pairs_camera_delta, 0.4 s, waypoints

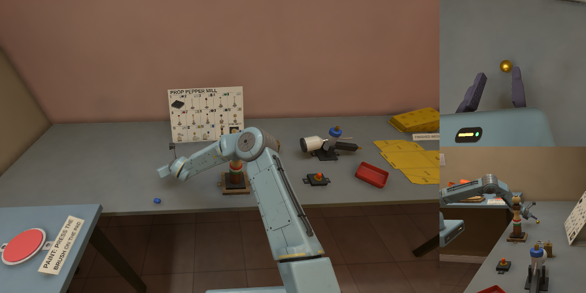R -230 87 943, -47 -1 88, 81 -40 43, 47. Camera 738, 0 -75 -66

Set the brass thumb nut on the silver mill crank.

position x=-18 y=+12 z=+34
